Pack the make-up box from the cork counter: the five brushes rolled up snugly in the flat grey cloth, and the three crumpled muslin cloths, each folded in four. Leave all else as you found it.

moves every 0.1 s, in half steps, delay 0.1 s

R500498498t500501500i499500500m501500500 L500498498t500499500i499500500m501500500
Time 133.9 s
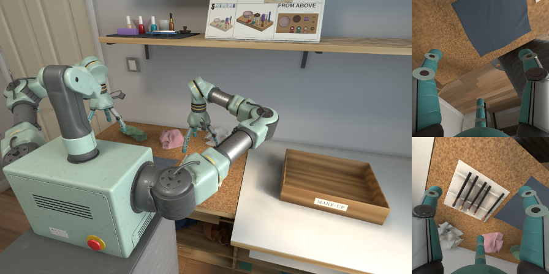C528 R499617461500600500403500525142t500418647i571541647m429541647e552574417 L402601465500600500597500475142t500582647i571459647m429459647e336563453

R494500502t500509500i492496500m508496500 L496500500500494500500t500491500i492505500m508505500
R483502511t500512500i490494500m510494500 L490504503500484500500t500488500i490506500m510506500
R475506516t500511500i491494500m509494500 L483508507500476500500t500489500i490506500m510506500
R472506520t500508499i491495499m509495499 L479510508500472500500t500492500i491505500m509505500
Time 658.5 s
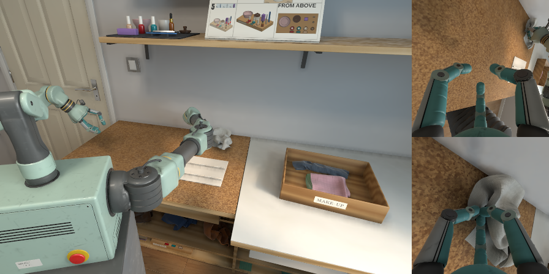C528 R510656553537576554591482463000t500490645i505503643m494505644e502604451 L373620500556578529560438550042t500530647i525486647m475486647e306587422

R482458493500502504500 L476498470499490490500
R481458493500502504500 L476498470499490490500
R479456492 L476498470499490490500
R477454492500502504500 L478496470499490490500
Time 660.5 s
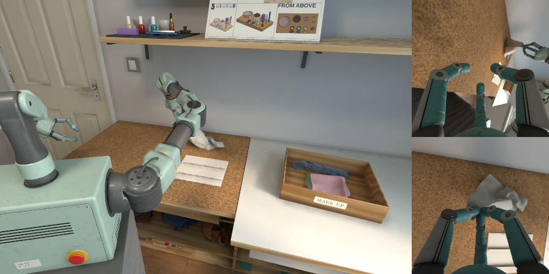C528 R469618536518588543579513441000t500490645i505503643m494505644e495581452 L355620478565562545522428566044t500530647i526485647m474485647e279598394

R427474454499514520500 L480498470499490490500
R427472452499512520500 L480498472499490490500
R445478462499510516500 L486498479
R470488476 L493496487
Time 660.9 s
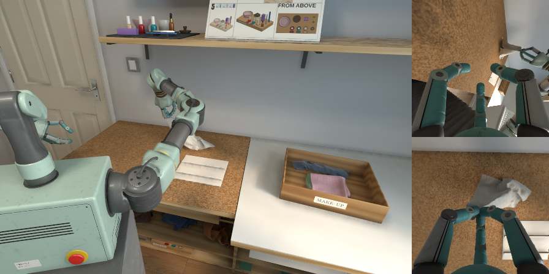C528 R456614529511590541572522434000t500490645i505503643m494505644e494579452 L351620473565558549513428568044t500530647i526485647m474485647e275600387

hold
L502498498500500500500
L502498498
hold
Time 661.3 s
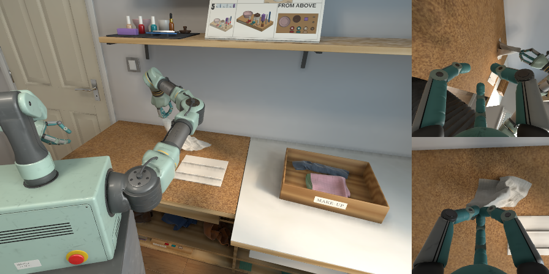C528 R453613527509591541570523433000t500490645i505503643m494505644e493578452 L350619472565558550511428569044t500530647i526485647m474485647e274600385

hold
R502498498
R504498500
hold
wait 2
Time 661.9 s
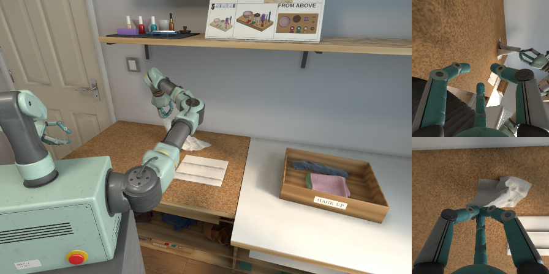C528 R454613527509591541571523433000t500490645i505503643m494505644e493578452 L350619472565558550511428569044t500530647i526485647m474485647e274600385

R477488480499504508500m509494495 L495496488500496496500
R453480462499508514500 L489496481498492494500
R436470447499514520500 L487498481
R430468443498516522500i493496496
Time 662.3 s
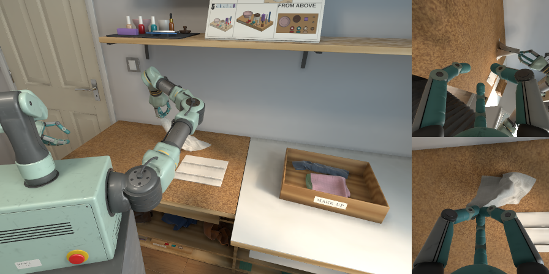C528 R447611523505591540566527430000t500490645i505503643m494504644e493578452 L349619470565556551507428569044t500530647i526485647m474485647e273601382

R432468439496516524500
R433468437496516524500
R435466435496516524500
R435464433498516524500
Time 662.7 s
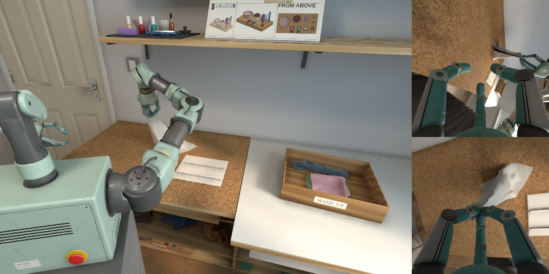C528 R436606514497592539556534424000t500490645i505503643m494504644e492576452 L348620470565556551507428569044t500530647i526485647m474485647e273601382

R437462433498516524500
R439462435498516524500
R442460440496516524500e479502506 L502496498
R446458446496514524500e475502508
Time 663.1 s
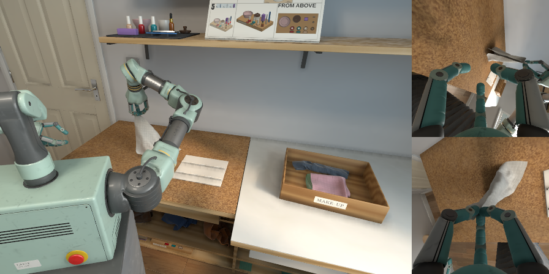C528 R425600502487591539543540419000t500490645i505503643m494504644e490575452 L348620470565556551507428569044t500530647i526485647m474485647e273601382

R450454450496514524500
R451450454498514522500
R453442456498516522500
R455438459498516522500
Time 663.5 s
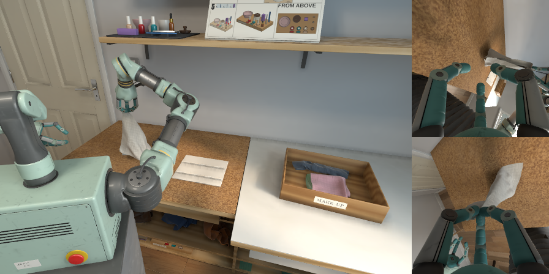C528 R414591493477589539528544415000t500490645i505503643m494504644e486574453 L348619470565556551507428569044t500530647i526485647m474485647e273601382

R457434461496514522500
R462432465496514522500
R468434472498514522500
R474436478498514522500
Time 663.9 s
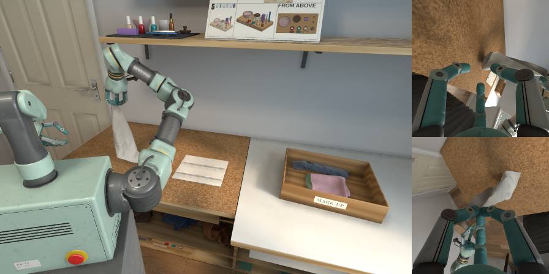C528 R407581488470587539516545412000t500490645i505503643m494504644e482570453 L348619470565556551507428569044t500530647i526485647m474485647e273601382

R477442484499512520500
R483444489499510516500
R485448491499508514500
R488448493499508512500
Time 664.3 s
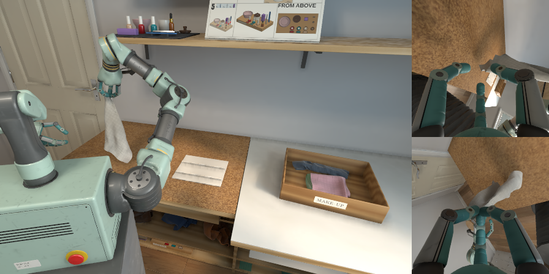C528 R403571485464584541504546411000t500490645i505503643m494504644e478566452 L348619470565556551507428569044t500530647i526485647m474485647e273601382

R490452495499508512500
R494454496499508512500
R498468496
hold
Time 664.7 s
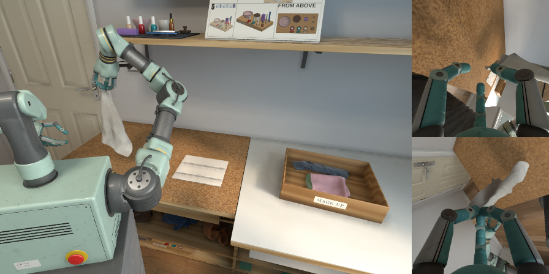C528 R400562485460581542496545411000t500490645i505503643m494504644e475561450 L348619470565556551507428569044t500530647i526485647m474485647e273601382

hold
R502498498
hold
R502498498
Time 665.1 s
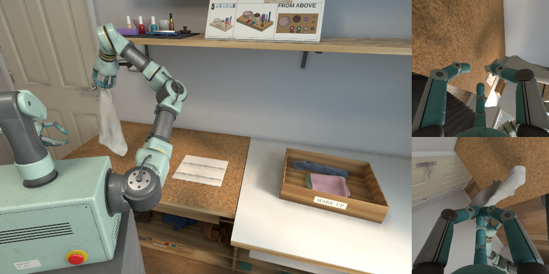C528 R400562485459581542496545411000t500490645i505503643m494504644e475561450 L348619470565556551507428569044t500530647i526485647m474485647e273601382

hold
hold
hold
hold
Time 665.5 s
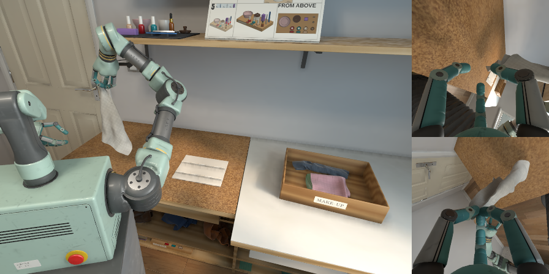C528 R400562485459581542496545411000t500490645i505503643m494504644e475561450 L348619470565556551507428569044t500530647i526485647m474485647e273601382

hold
hold
hold
hold
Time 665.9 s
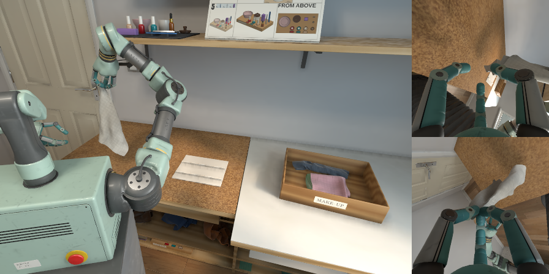C528 R400562485459581542496545411000t500490645i505503643m494504644e475561450 L348619470565556551507428569044t500530647i526485647m474485647e273601382

hold
hold
hold
hold
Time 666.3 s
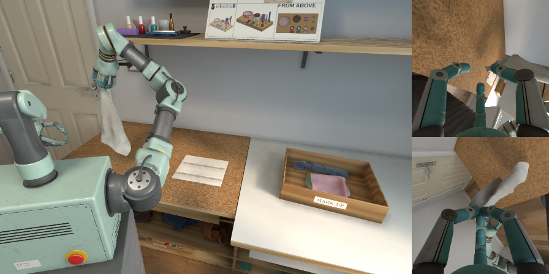C528 R400562485459581542496545411000t500490645i505503643m494504644e475561450 L348619470565556551507428569044t500530647i526485647m474485647e273601382

hold
hold
hold
hold
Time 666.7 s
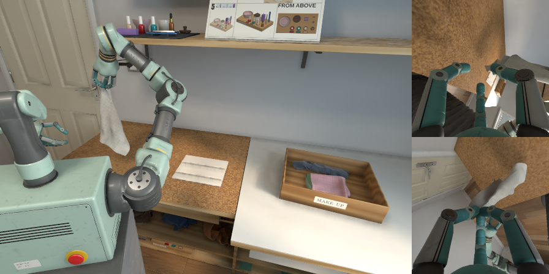C528 R400562485459581542496545411000t500490645i505503643m494504644e475561450 L348619470565556551507428569044t500530647i526485647m474485647e273601382

hold
hold
hold
hold
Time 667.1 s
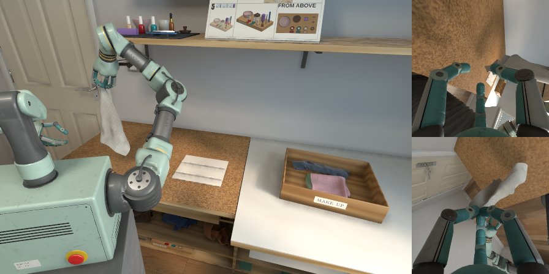C528 R400562485459581542496545411000t500490645i505503643m494504644e475561450 L348619470565556551507428569044t500530647i526485647m474485647e273601382

hold
hold
hold
hold
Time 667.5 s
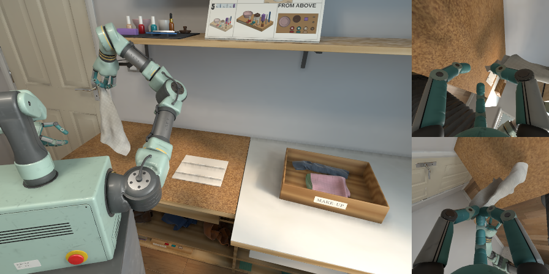C528 R400562485459581542496545411000t500490645i505503643m494504644e475561450 L348619470565556551507428569044t500530647i526485647m474485647e273601382

hold
hold
hold
hold
hold
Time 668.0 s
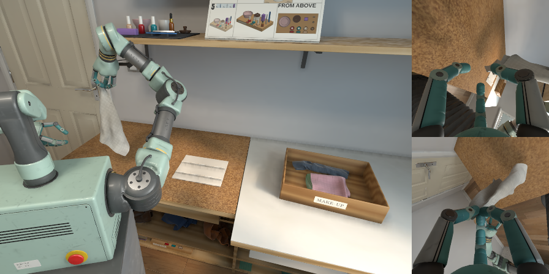C528 R400562485459581542496545411000t500490645i505503643m494504644e475561450 L348619470565556551507428569044t500530647i526485647m474485647e273601382

hold
hold
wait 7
R501498492500490500500e496512506 L504490500500510500500t500499500i499500500m501500500
R499498486500482500500 L506484502500518500500
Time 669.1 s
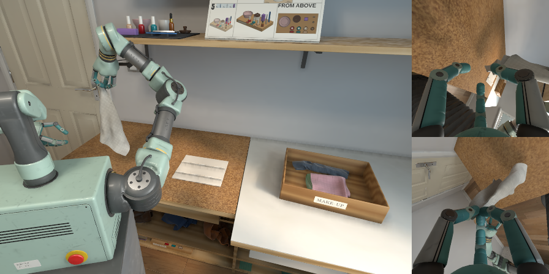C528 R400562484459581542497545411000t500490645i505503643m494504644e475561450 L348619470565556551508428569043t500530647i526485647m474485647e273601382

R499498482500474500500 L508478505500526500500
R499498482500472500500 L508476505502528500500
R499498480500470500500 L508476503502528500500
R497496480500470502500 L510476501500528500500
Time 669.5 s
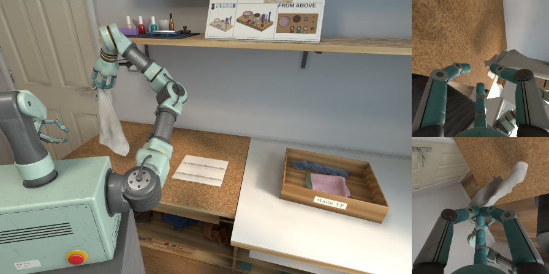C528 R399562482453581535512545411000t500490645i505503643m494504644e476563451 L349616471573556540519428567042t500529647i525485647m475486647e275600387

R497496480500472502500 L510476503500528500500
R497498480500472502500 L510476503500528500500
R497498480500472500500 L508478505500526500500
R496498480500470500500 L508478503500526500500
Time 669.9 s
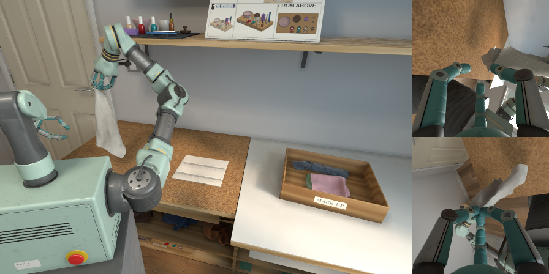C528 R398562478448581527525545414000t500490645i505503643m494504644e476565451 L350613471578556528528428564042t500529647i525485647m475486647e277599391

R496496480500470500500 L508478503500528500500
R496498480500472500500 L510478503500528500500
R497498480500472500500 L510476503500528500500
R497498480500472500500 L510476505500526500500
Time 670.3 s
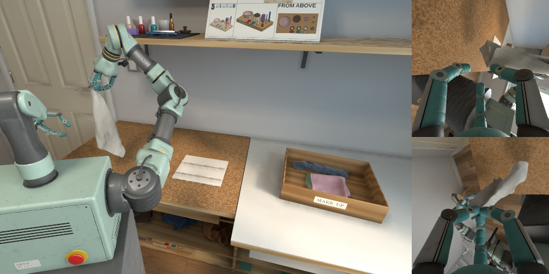C528 R397562475444581518540545420000t500490645i505503643m494504644e476565452 L352609471582556515538428558042t500529647i525485647m475486647e281597398

R497498480500470500500 L510476505500526500500
R497498480500472500500 L510478503500528500500
R497498482500472502500 L510478503500528500500
R497496482500472502500 L508478503500528500500
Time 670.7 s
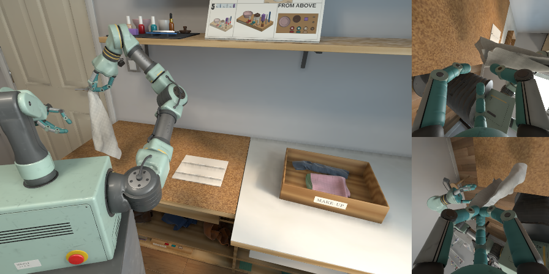C528 R396562471442581506554545429000t500490645i505503643m494504644e475566452 L353605472583555500548428550042t500529647i525485647m475486647e288593407

R497496480500470500500 L510478503500528502500
R496496480500472500500 L510478503500526502500
R497498486 L508484501
L504490498500508500500
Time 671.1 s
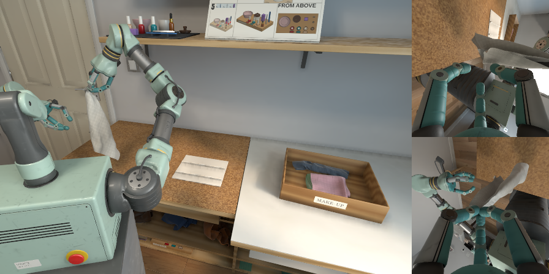C528 R395562468441581497564545438000t500490645i505503643m494504644e474565452 L354602473582556488555428543042t500529647i525485647m475486647e293589412

R502498496500498500500
hold
L502498498
hold
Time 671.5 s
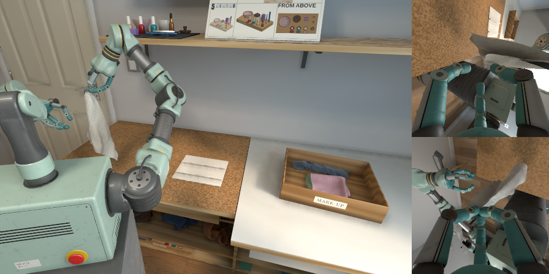C528 R395562468441581496566545439000t500490645i505503643m494504644e474565452 L354602473582556486556428542042t500529647i525485647m475486647e295588414

hold
hold
hold
hold
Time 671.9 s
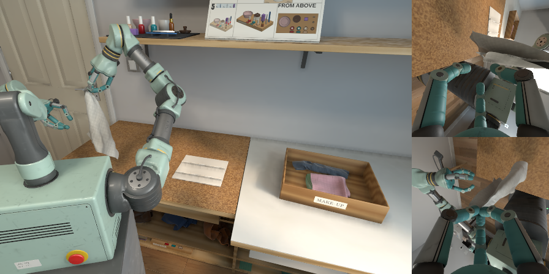C528 R395562468441581496566545439000t500490645i505503643m494504644e474565452 L354602473582556486556428542042t500529647i525485647m475486647e295588414

hold
hold
hold
hold
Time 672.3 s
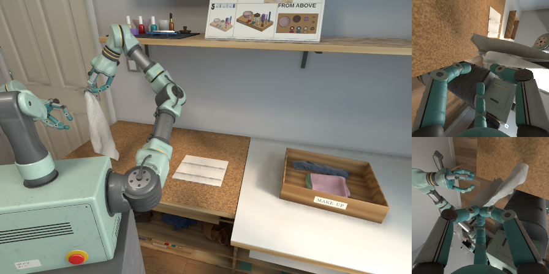C528 R395562468441581496566545439000t500490645i505503643m494504644e474565452 L354602473582556486556428542042t500529647i525485647m475486647e295588414

hold
hold
hold
hold
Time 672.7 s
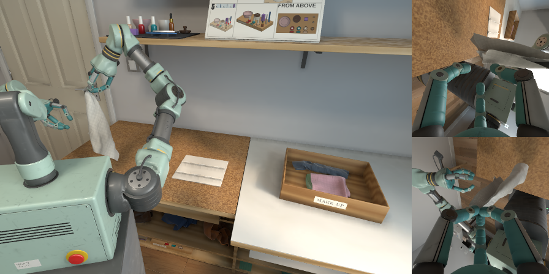C528 R395562468441581496566545439000t500490645i505503643m494504644e474565452 L354602473582556486556428542042t500529647i525485647m475486647e295588414

hold
hold
hold
hold
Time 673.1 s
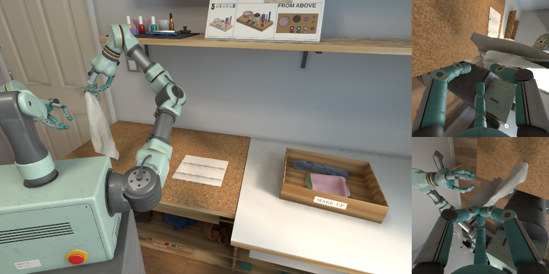C528 R395562468441581496566545439000t500490645i505503643m494504644e474565452 L354602473582556486556428542042t500529647i525485647m475486647e295588414

hold
hold
hold
hold
L516504497494496498500t500497500i497502500m503501500
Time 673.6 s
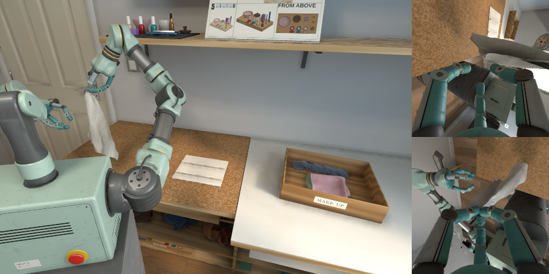C528 R395562468441581496566545439000t500490645i505503643m494504644e474565452 L354602473582556486556428542042t500529647i525485647m475486647e295588414

L528510500486492497500t500497499i496502499m504502499
L538514501478490496500t500493498i491505497m509505497
L540514501476490496500t500498499i497502499m503502499
L540514499476490494500t500501501i502499501m498499501
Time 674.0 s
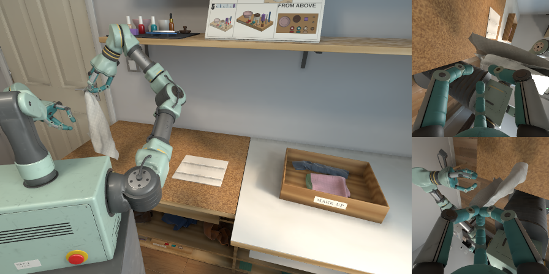C528 R395562468441581496566545439000t500490645i505503643m494504644e474565452 L358604473583553485553431550030t500524645i519489645m481489645e296590415

L538514499478488494500
R500498496 L534514499478488494500
L532512498478488494500
L530512496478488494500
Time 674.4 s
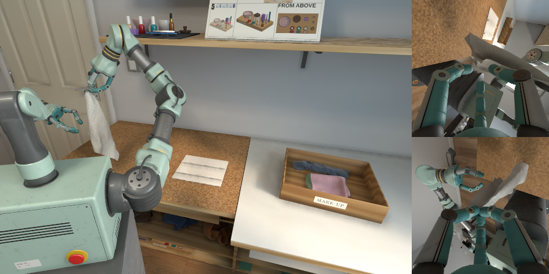C528 R395562468441581496566545439000t500490645i505503643m494504644e474565452 L365607474586548484546438564036t500526647i522487647m478487647e297595417

L531512494478488494500
L531512494484492497500
L529512492
L529510492
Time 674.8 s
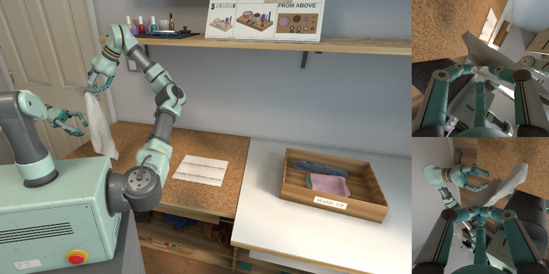C528 R395562468441581496566545439000t500490645i505503643m494504644e474565452 L370609473588544484541444572036t500526647i522487647m477487647e297598417

L527510492e506502504
L525508492e506504504
L523508494
L518508495
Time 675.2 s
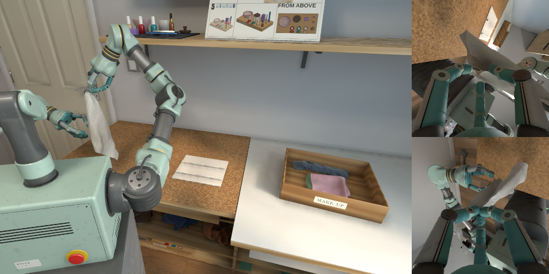C528 R395562468441581496566545439000t500490645i505503643m494504644e474565452 L374611472588544483541444572036t500526647i522487647m477487647e298599417

L516506497
L514504497
L514504497
L512502499
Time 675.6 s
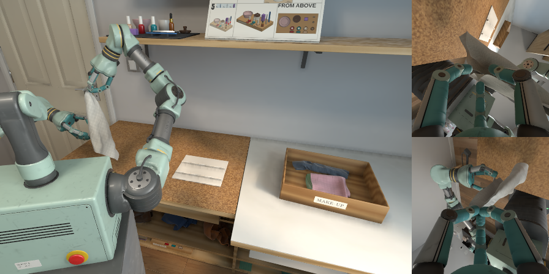C528 R395562468441581496566545439000t500490645i505503643m494504644e474565452 L377613472588544483541444572036t500526647i522487647m477487647e298600418

L510502501
hold
hold
hold
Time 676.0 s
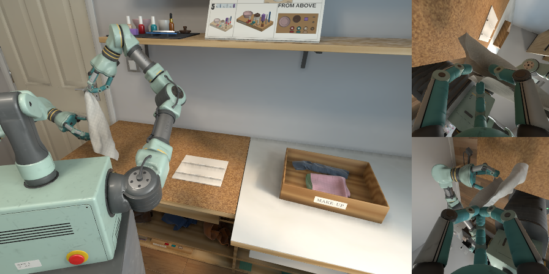C528 R395562468441581496566545439000t500490645i505503643m494504644e474565452 L378613473588544483541444572036t500526647i522487647m477487647e299601418

hold
L500498498t500498499i497502499m503502499
L500498500t500494498i493504497m507504497
Lt500499500i499501500m501501500
L500498500t500497499i496502499m503502499
Lt500499501i500500501m500500501
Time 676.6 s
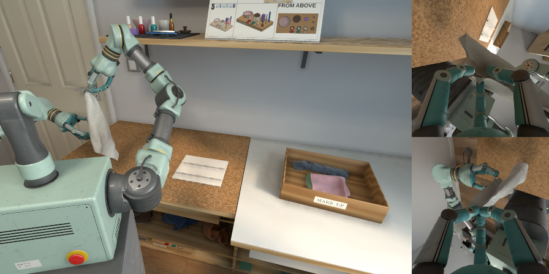C528 R395562468441581496566545439000t500490645i505503643m494504644e474565452 L378614473588544483541444572028t500523646i519489646m481489646e299601418

Lt500498500i498501500m502501500
Lt500495498i493504497m507504497
L502496498t500501501i501500501m499499501
Lt500498500i498501500m502501500
Lt500500501i502499502m498499502
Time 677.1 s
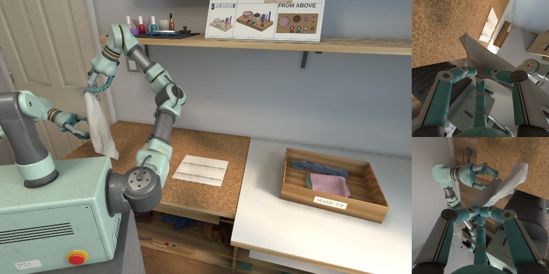C528 R395562468441581496566545439000t500490645i505503643m494504644e474565452 L378613473588544483541444572022t500520646i515491645m484491645e299601418

Lt500498499i498501499m502501499
Lt500495498i492504497m507504497
Lt500499500i499501500m501501500
Lt500498500i497502499m503502499
Lt500503502i503498502m497498502
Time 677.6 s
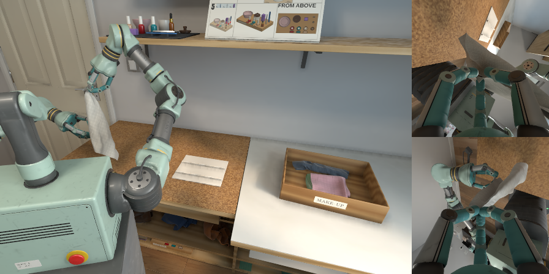C528 R395562468441581496566545439000t500490645i505503643m494504644e474565452 L378613473588544483541444572015t500517645i512493645m487493645e299601419

L500498496t500498499i497502499m503502499
Lt500500501i502499502m498499502
Lt500498499i498501499m502501499
Lt500500501i503498501m498499501
Lt500499499i497501499m502501499
L502496496t500499501i501500501m500500501
L502496494t500497501i498501501m502501501
Li498501501
L501494492t500496501i497502501m503502501
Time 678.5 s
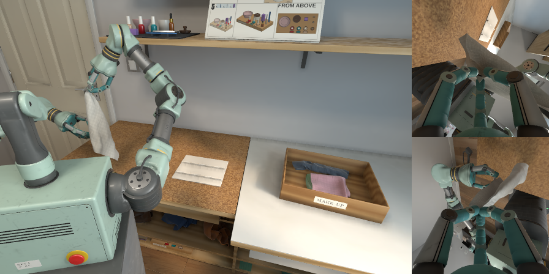C528 R395562468441581496566545439000t500490645i505503643m494504644e474565452 L378613473588544483541444572013t500515646i512493646m488493646e299601418

Lt500495500i496502500m503502500
L501496492t500495500i496503500m504502500
Lt500494500i495503500m504502500
Lt500495500i495503500m504502500
